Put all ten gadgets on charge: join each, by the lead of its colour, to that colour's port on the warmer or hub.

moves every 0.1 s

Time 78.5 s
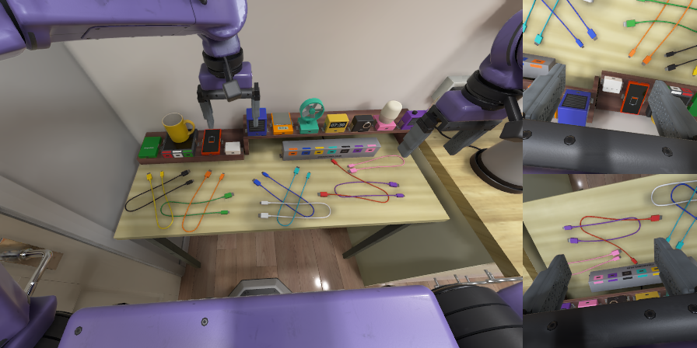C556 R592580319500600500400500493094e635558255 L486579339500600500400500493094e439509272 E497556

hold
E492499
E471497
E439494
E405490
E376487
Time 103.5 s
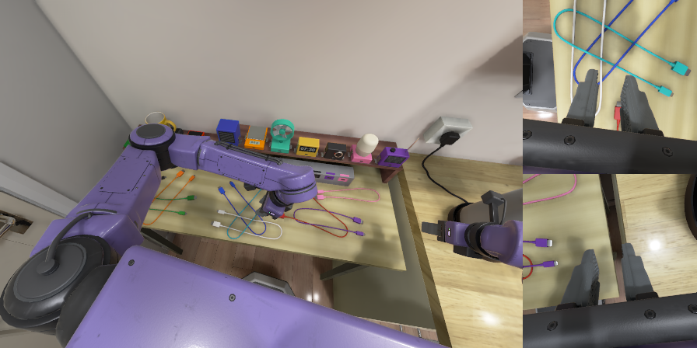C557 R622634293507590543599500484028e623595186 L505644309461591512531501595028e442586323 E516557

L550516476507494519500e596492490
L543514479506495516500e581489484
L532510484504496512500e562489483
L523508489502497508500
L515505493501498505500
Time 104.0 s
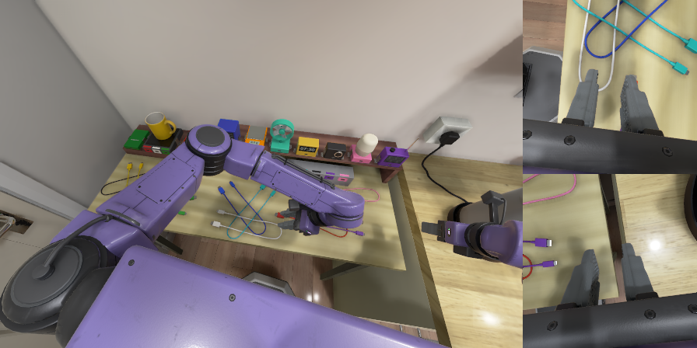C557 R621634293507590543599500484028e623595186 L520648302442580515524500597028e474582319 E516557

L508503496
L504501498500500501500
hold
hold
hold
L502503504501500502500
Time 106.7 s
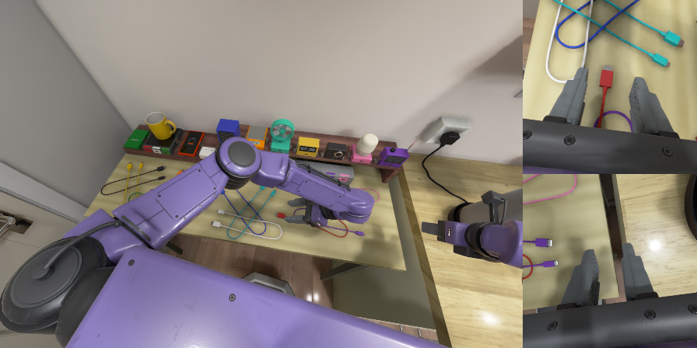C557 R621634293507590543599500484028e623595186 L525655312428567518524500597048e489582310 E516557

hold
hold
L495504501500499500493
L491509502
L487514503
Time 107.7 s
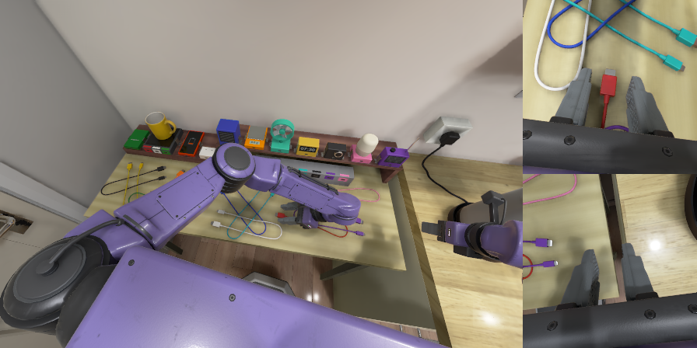C557 R621634293507590543599500484028e623595186 L521664313428567517524500597041e486588311 E516557

L500507500
hold
hold
hold
hold
L500502500500500499460
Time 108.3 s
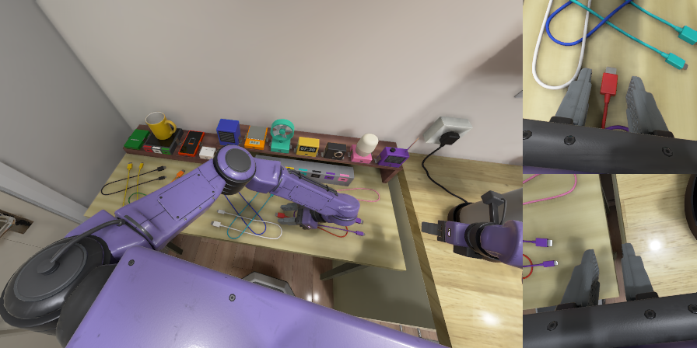C557 R622634293507590543599500484028e623595186 L521665313428567517523500597041e486589310 E516557

R500500500
hold
hold
hold
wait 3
L500493502
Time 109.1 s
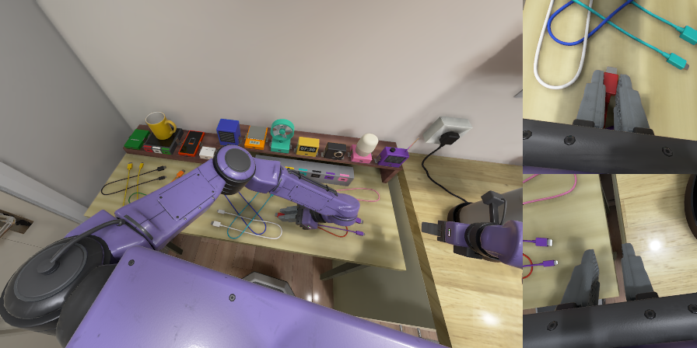C557 R622634293507590543599500484028e623595186 L521665313428567517523500597016e486589310 E516557

L500482502500502500500
L502467503500506500500
L504455503500512500500
L507448505500517500500
L508445506500521500500
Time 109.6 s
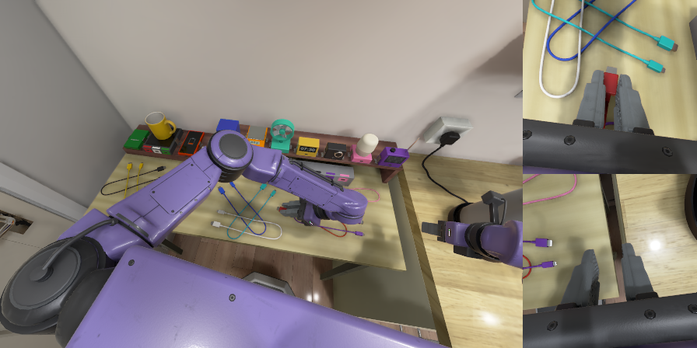C557 R622634292507590543599500484028e623595186 L522652314431568525534500594016e485579313 E516557

L509444508500523500500
L509445508500525500500
L510445508500525501500
L510446508500525501500
L511444508500525500500
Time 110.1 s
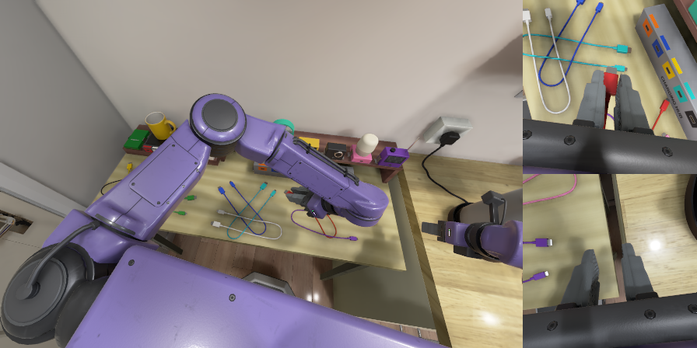C557 R622634292507590543599500484028e623595186 L526629317444568547564500577016e483559314 E516557

L512442509500525500500
L514439510500525500500
L515437511500525500500
L517434511500524500500
L517432512500524500500
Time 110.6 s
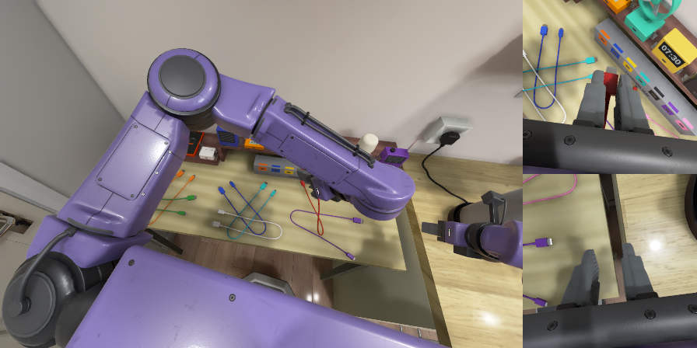C557 R622634292507590543599500484028e623595186 L532605322464569563587500550016e476541313 E516557

L518431512500524500500
L518431513500524500500
L519431513500524500500
L519431512500524500500
L519431512500524500500
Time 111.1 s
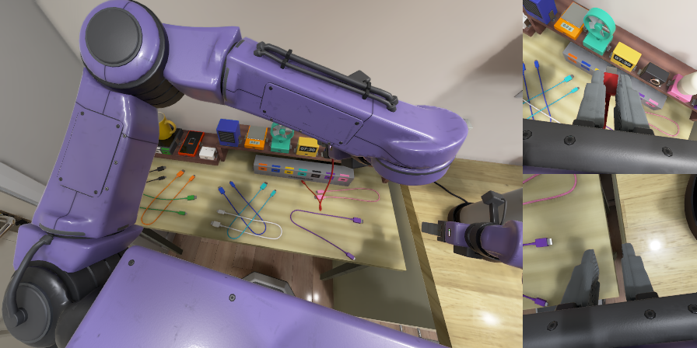C557 R622634292507590543599500484028e623595186 L539576327487569571598500518016e466528309 E516557

L518432511500524500500
L516439511500521499500
L513449509500518499500
L510463506500513499500
L507473505500509500500
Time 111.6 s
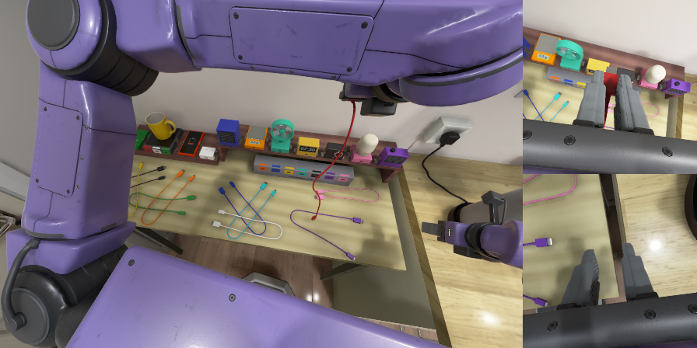C557 R622634292507590543599500484028e623595186 L546553331508570571599500490016e460523307 E516557

L504484503500506500500
L502491502
L501496501
hold
hold
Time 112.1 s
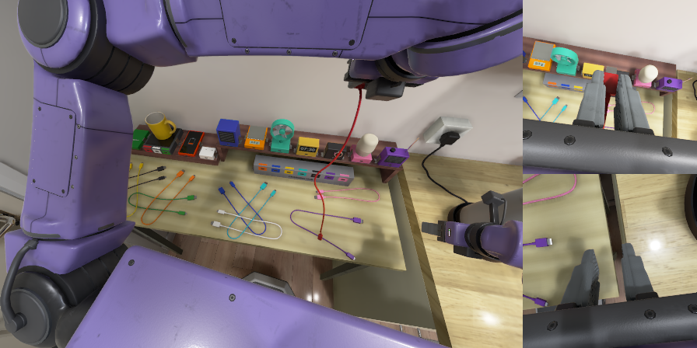C557 R622634292507590543599500484028e623595186 L547549332511570571599500485016e459523307 E516557

hold
hold
hold
hold
hold
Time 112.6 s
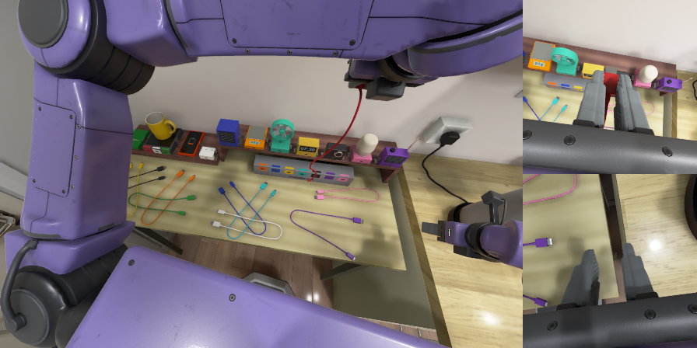C557 R621634292507590543599500484028e623595186 L547549332511570571599500485016e459523307 E516557

hold
hold
hold
hold
hold
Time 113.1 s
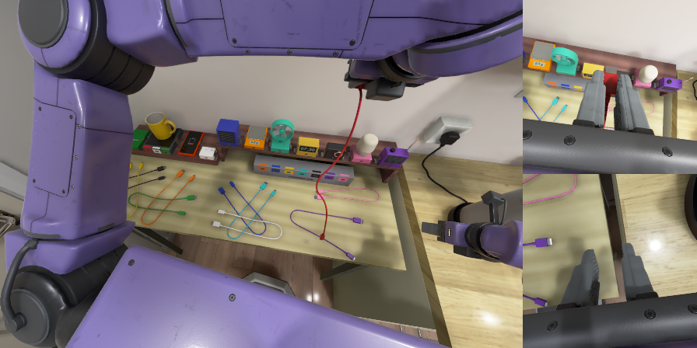C557 R621634292507590543599500484028e623595186 L547549332511570571599500485016e459523307 E516557

hold
hold
hold
hold
hold
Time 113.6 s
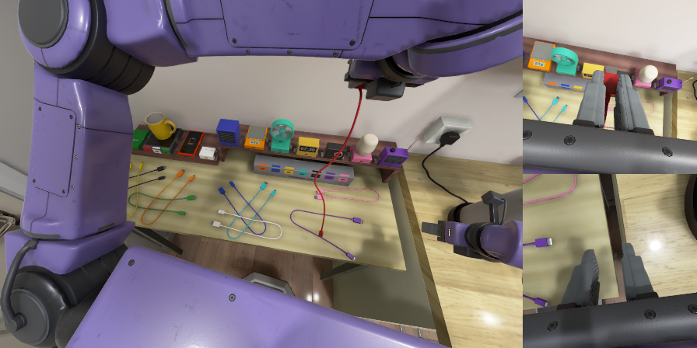C557 R621634292507590543599500484028e623595186 L547549332511570571599500485016e459523307 E516557

hold
hold
hold
hold
hold
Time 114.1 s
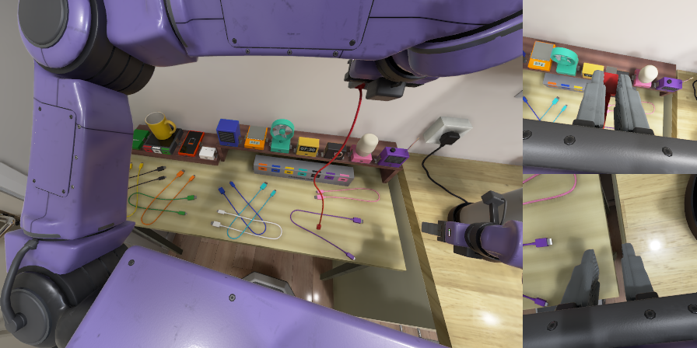C557 R622634292507590543599500484028e623595186 L547549332511570571599500485016e459523307 E516557

hold
hold
hold
hold
hold
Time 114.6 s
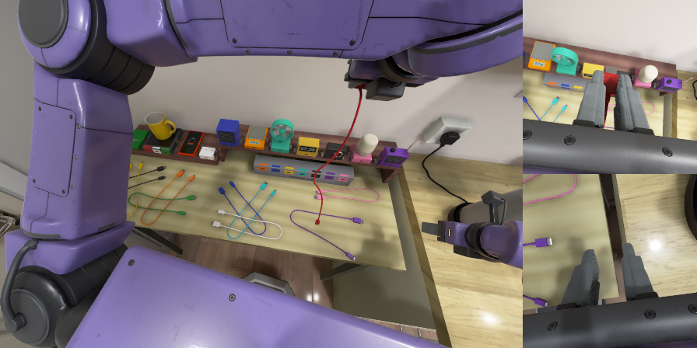C557 R621634292507590543599500484028e623595186 L547549332511570571599500485016e459523307 E516557

hold
hold
hold
hold
hold
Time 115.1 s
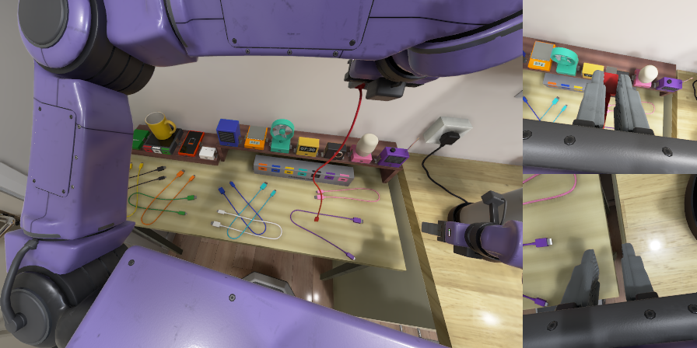C557 R621634292507590543599500484028e623595186 L547549332511570571599500485016e459523307 E516557

hold
hold
hold
hold
hold
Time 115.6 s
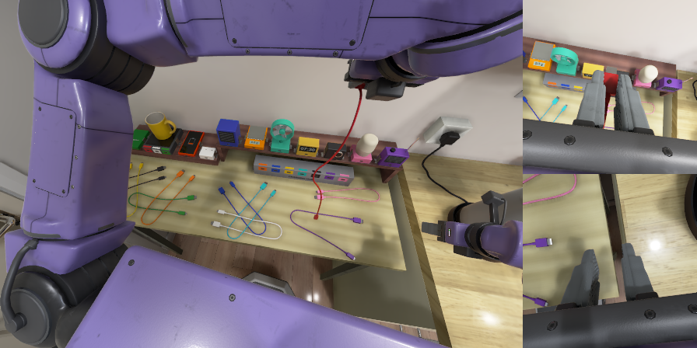C557 R622634292507590543599500484028e623595186 L547549332511570571599500485016e459523307 E516557

hold
hold
hold
hold
hold
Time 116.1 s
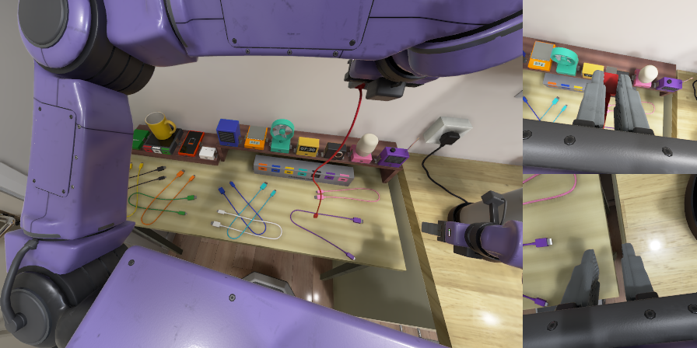C557 R622634292507590543599500484028e623595186 L547549332511570571599500485016e459523307 E516557

hold
hold
hold
hold
L491500501
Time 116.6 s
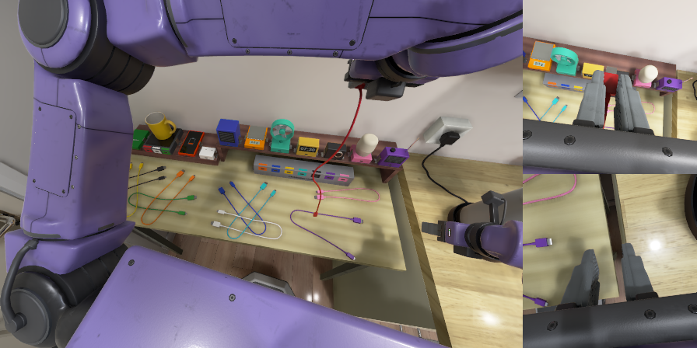C557 R621634292507590543599500484028e623595186 L547549332511570571599500485016e459523307 E516557

L481500504
L466501507
L454501510
L443502513
L436502514
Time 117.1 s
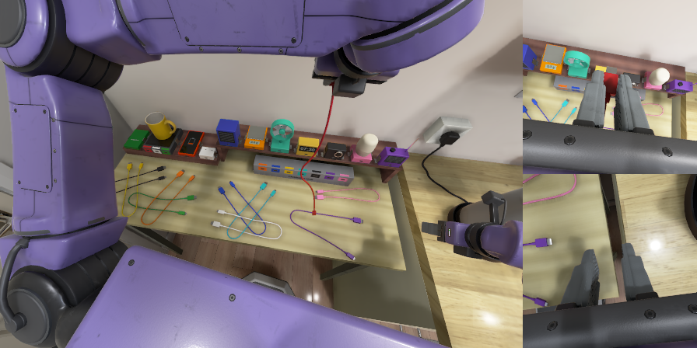C557 R621634292507590543599500484028e623595186 L534549334512569571599499484016e445524310 E516557

L433502515
L431502514
L431502515
L431502515
L431502515501499501500
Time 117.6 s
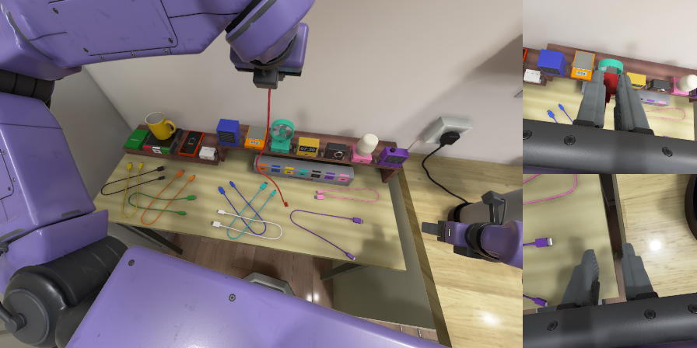C557 R622634292507590543599500484028e623595186 L506550340512569571599499484016e418531308 E516557

L431502515
L431502515
L431502515
L431503514
L432505514499500500500
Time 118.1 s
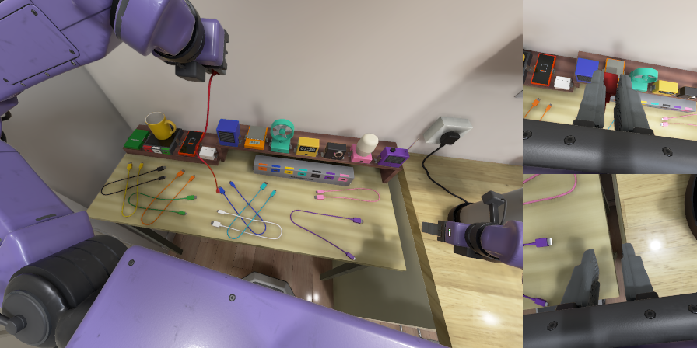C557 R622634292507590543599500484028e623595186 L478551346511569572599500484016e394543297 E516557

L433513512498500500500
L436522510496500501500
L443535506494499501500
L450546503492499502500
L457555500490500502500
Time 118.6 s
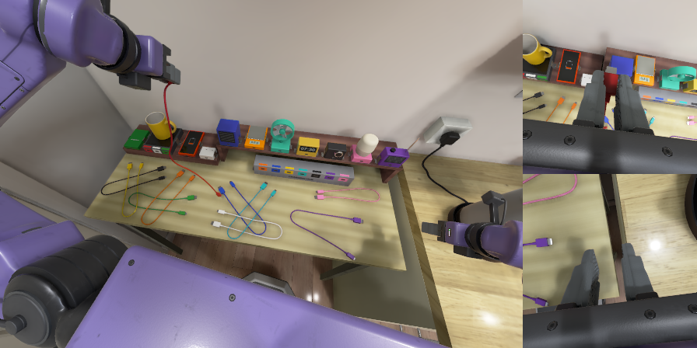C557 R622634292507590543599500484028e623595186 L453561350511573568599499485016e380560282 E516557

L461559498490500502500
L463561497490500502500
L464561497490500502500e489529462
L463561498491500502500e492524461
L462559500493500501500
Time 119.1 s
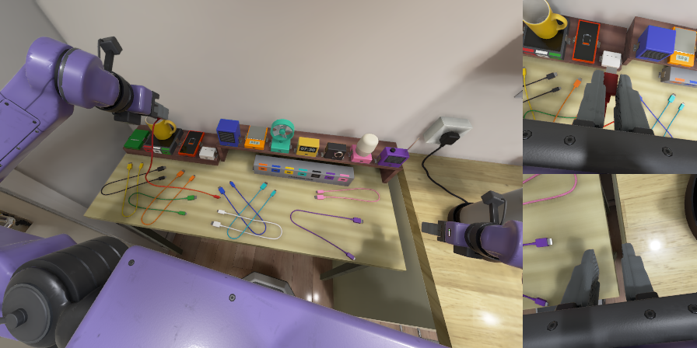C557 R622634292507590543599500484028e623595186 L437585349509582557599500484016e375574267 E516557

L461558502495499501500
L460557504
L459556505
L458556506
L458555506
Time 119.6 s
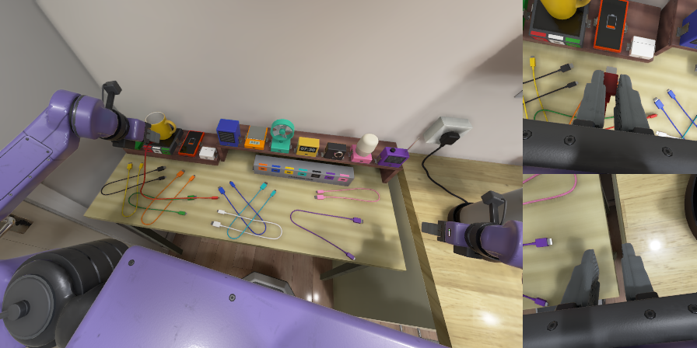C557 R622634292507590543599500484028e623595186 L421609351508584553599500485016e374582251 E516557

L457555507501500500500
L457553509503500500500
L456552512506500499500
L455549515509500499500
L454547518511500498500
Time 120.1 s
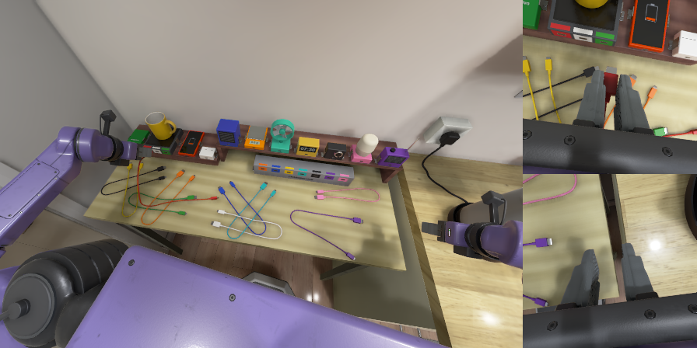C557 R622634292507590543599500484028e623595186 L403631355509581557599500485016e376587242 E516557

L454545521514500498500
L455544523515500498500
L462539524514500498500
L471534522511499499500
L484525519
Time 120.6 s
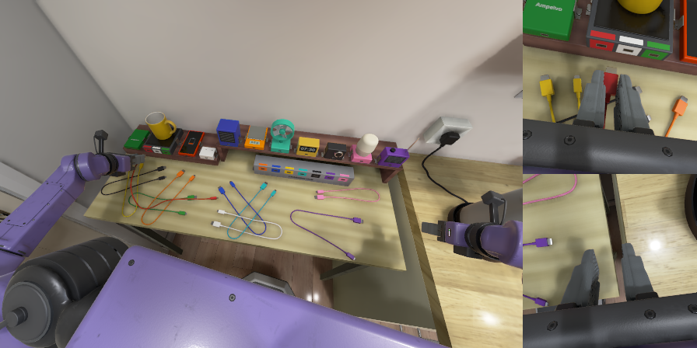C557 R622634292507590543599500484028e623595186 L387648363512570571599500484016e379595242 E516557

L493517515
L499509511
L501505507
hold
hold
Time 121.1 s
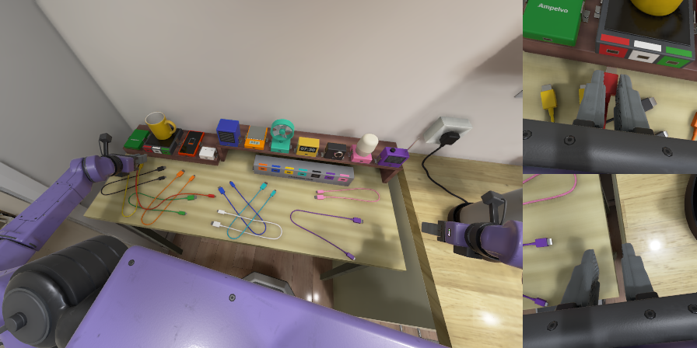C557 R622634292507590543599500484028e623595186 L385653368511568573599500485016e379597246 E516557

hold
hold
hold
hold
L500500500
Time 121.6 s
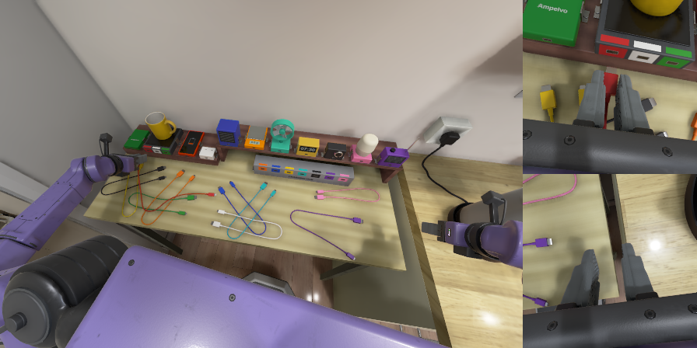C557 R622634292507590543599500484028e623595186 L385653368511568573599500485016e379597246 E516557

hold
hold
hold
hold
hold
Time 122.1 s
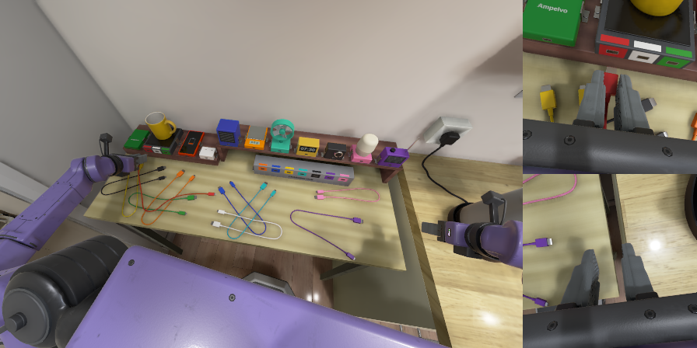C557 R622634292507590543599500484028e623595186 L385653368511568573599500485016e379597246 E516557

hold
hold
hold
hold
L500500503
L501500506
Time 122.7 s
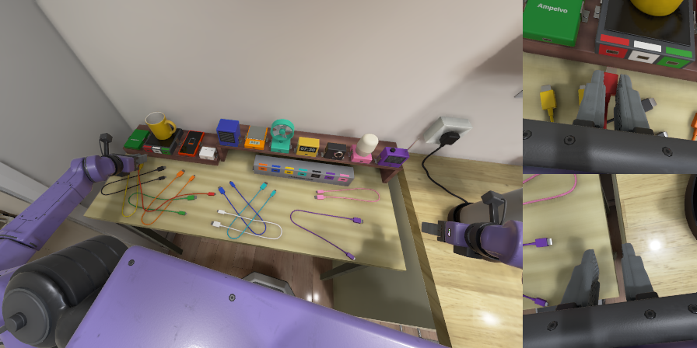C557 R622634292507590543599500484028e623595186 L385653368511568573599500485016e379597246 E516557

L501499508
L501499509
L500500508
L500500507
L500500506
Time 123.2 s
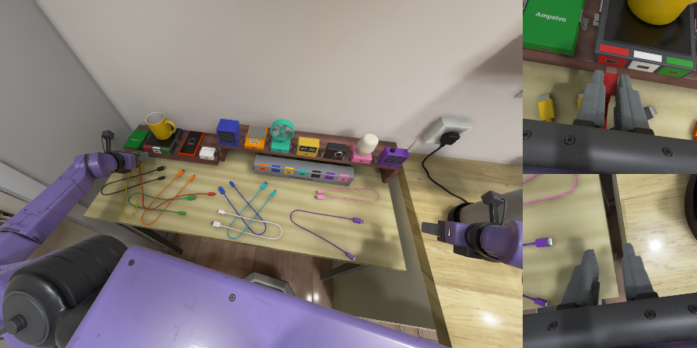C557 R622634292507590543599500484028e623595186 L385653371511568573599500485016e378596249 E516557

L501499506
L501500506
L502500507501500499500
L501500508
L502500510502500499500
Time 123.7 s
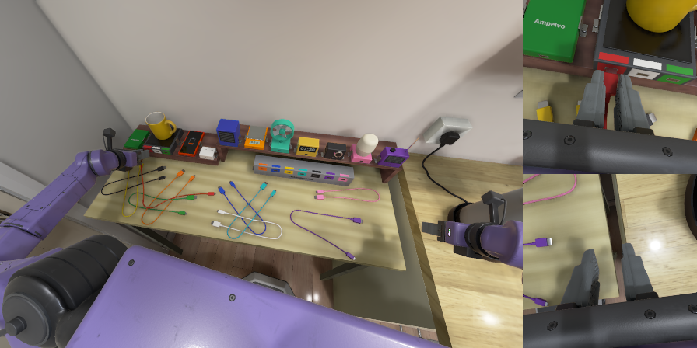C557 R622634293507590543599500484028e623595186 L385653374511567573599500485016e378596252 E516557

L502500512501500500500
L502500513
L502500512503500500500
L502501510506500499500
hold
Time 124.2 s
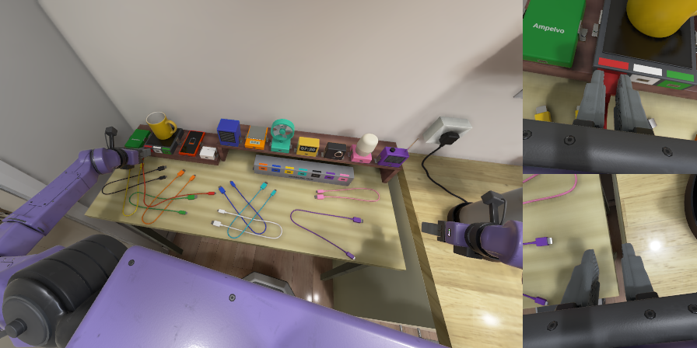C556 R622634293507590543599500484028e623595187 L386653376511566574599500485016e378596255 E516557

hold
R501501503 L502500509
R500501503 L502500509
hold
R500501503
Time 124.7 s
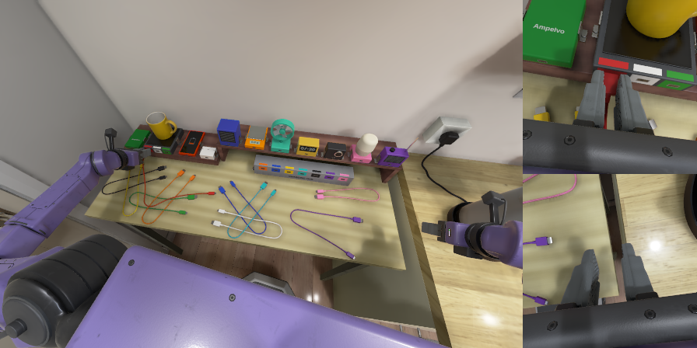C556 R622634293507590544599500484028e623595187 L386654376511565576599499486016e379597255 E516557

L502500510501501501500
L502499512499501501500
L502499513
L503500514503501500500
L503500514505500500500
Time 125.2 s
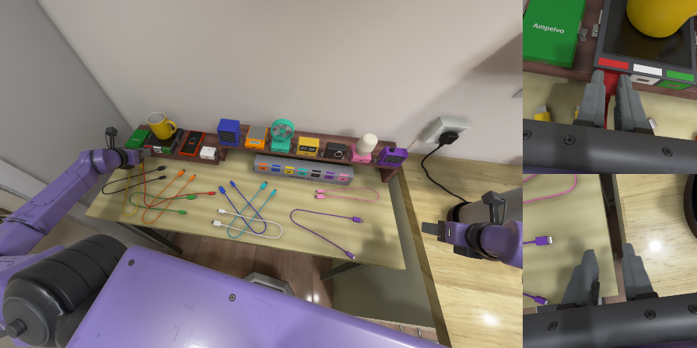C556 R622634293507590544599500484028e623595187 L386654377511566574599499485016e378596256 E516557

L503500514506500500500
hold
hold
hold
L501500507500501500500
L500499501497501500500
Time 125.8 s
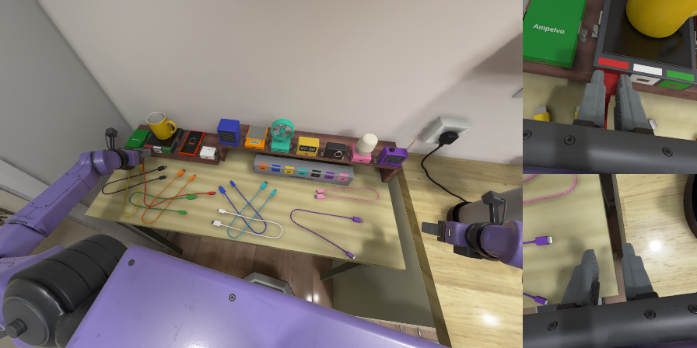C556 R622634293507590543599500484028e624595187 L386654376511565575599500485016e378596255 E516557

L500499500496501500500
L501500501498500501512
R500500501 L501500501
L500500501
hold
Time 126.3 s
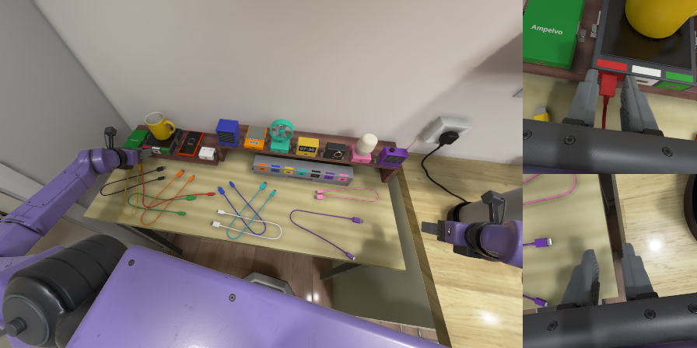C557 R621634293507590543599500484028e623595186 L385653375511568573599500485028e378595254 E516557

R499500501 L498499498
R499500500500499500500 L498492494
L499484489500502499500
L499479480500507500500
R501500499 L500478471500513500500
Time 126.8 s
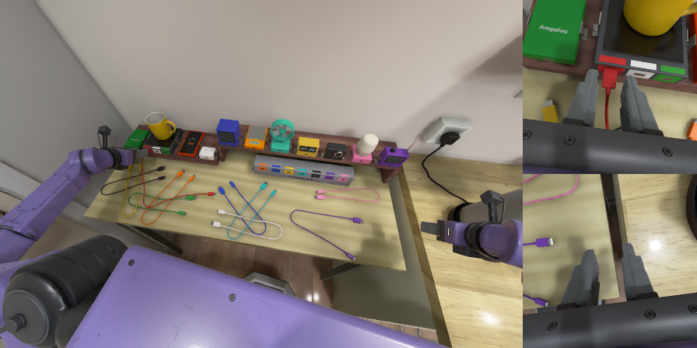C557 R621634293506590543599500485028e624595186 L385649371514567573598500482028e378595250 E516557

L506483466500519500500
R501500498500501500500 L516489467500523500500
L529496470500525500500
L538501473500526500500
L545503475499526500500
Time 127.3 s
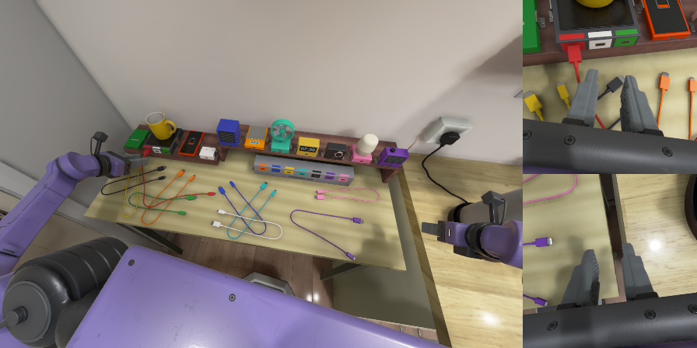C557 R622634292507590543599500484028e623595186 L394645358535568565588501452028e379594240 E516557

L548503477499526500500
L550503478499526500500
L550503478499526500500
L551503479499526500500
L551502479499526500500
